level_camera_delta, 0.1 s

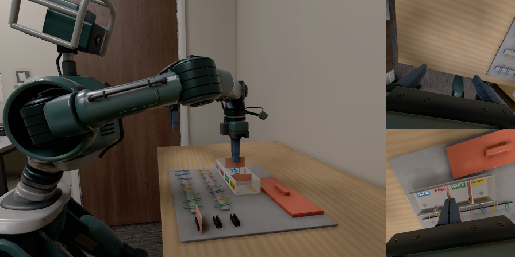R 128 227 785, 1 100 0, 15 0 -99, 1. L -84 159 1082, 0 100 0, 16 0 -99, 110. Base. Camera 305, 0 16 99, 100 2 0

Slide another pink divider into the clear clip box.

R500513500500500500499 B500500500
